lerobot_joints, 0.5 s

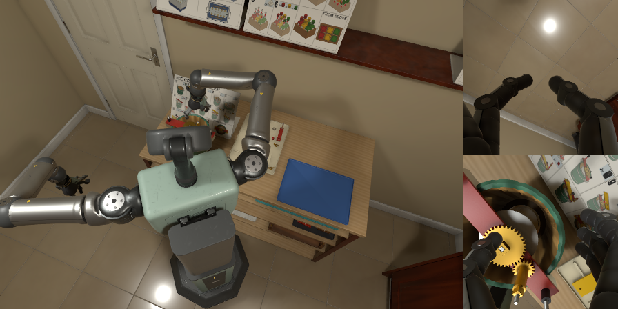R joints 112 33 -109 102 -70 4 -131, 596 -149 262, 25 6 -97, 33 -94 3, 92, tips 0 -58 145, 23 54 147, 0 52 147, -23 52 147. L joints 97 79 -124 93 -63 -1 95, 420 545 52, 1 1 -100, -99 15 -1, 19, tips 0 19 145, 23 -102 129, 0 -17 147, -23 -103 129. Torso joints 842. Base. Camera -336 11 1327, 49 -20 -85, -34 -94 3
{"right_j1.pos": 112.3, "right_j2.pos": 33.5, "right_j3.pos": -109.5, "right_j4.pos": 102.0, "right_j5.pos": -70.5, "right_j6.pos": 4.1, "right_j7.pos": -130.8, "right_grip.pos": 73, "right_thumb_x.pos": 0.0, "right_thumb_y.pos": -57.6, "right_thumb_z.pos": 145.4, "right_index_x.pos": 23.0, "right_index_y.pos": 53.8, "right_index_z.pos": 146.6, "right_middle_x.pos": 0.0, "right_middle_y.pos": 52.1, "right_middle_z.pos": 146.5, "right_ring_x.pos": -23.0, "right_ring_y.pos": 51.9, "right_ring_z.pos": 146.7, "left_j1.pos": 97.2, "left_j2.pos": 79.0, "left_j3.pos": -123.7, "left_j4.pos": 93.3, "left_j5.pos": -62.9, "left_j6.pos": -0.8, "left_j7.pos": 95.0, "left_grip.pos": 15, "left_thumb_x.pos": 0.0, "left_thumb_y.pos": 19.1, "left_thumb_z.pos": 144.9, "left_index_x.pos": 23.0, "left_index_y.pos": -102.4, "left_index_z.pos": 129.3, "left_middle_x.pos": 0.0, "left_middle_y.pos": -17.4, "left_middle_z.pos": 147.0, "left_ring_x.pos": -23.0, "left_ring_y.pos": -102.6, "left_ring_z.pos": 129.0, "t1.pos": 841.8, "forward.pos": 0.0, "left.pos": 0.0, "turn_left.pos": 0.0}

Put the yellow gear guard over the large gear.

{"right_j1.pos": 115.5, "right_j2.pos": 45.3, "right_j3.pos": -116.1, "right_j4.pos": 105.7, "right_j5.pos": -73.2, "right_j6.pos": 5.7, "right_j7.pos": -124.1, "right_grip.pos": 69, "right_thumb_x.pos": 0.0, "right_thumb_y.pos": -53.0, "right_thumb_z.pos": 145.3, "right_index_x.pos": 23.0, "right_index_y.pos": 49.5, "right_index_z.pos": 146.6, "right_middle_x.pos": 0.0, "right_middle_y.pos": 50.3, "right_middle_z.pos": 146.5, "right_ring_x.pos": -23.0, "right_ring_y.pos": 50.2, "right_ring_z.pos": 146.7, "left_j1.pos": 97.2, "left_j2.pos": 79.0, "left_j3.pos": -123.7, "left_j4.pos": 93.2, "left_j5.pos": -62.9, "left_j6.pos": -0.7, "left_j7.pos": 95.0, "left_grip.pos": 15, "left_thumb_x.pos": 0.0, "left_thumb_y.pos": 18.7, "left_thumb_z.pos": 144.8, "left_index_x.pos": 23.0, "left_index_y.pos": -102.4, "left_index_z.pos": 129.8, "left_middle_x.pos": 0.0, "left_middle_y.pos": -17.5, "left_middle_z.pos": 147.0, "left_ring_x.pos": -23.0, "left_ring_y.pos": -103.3, "left_ring_z.pos": 128.2, "t1.pos": 841.3, "forward.pos": 0.0, "left.pos": 0.0, "turn_left.pos": 0.0}
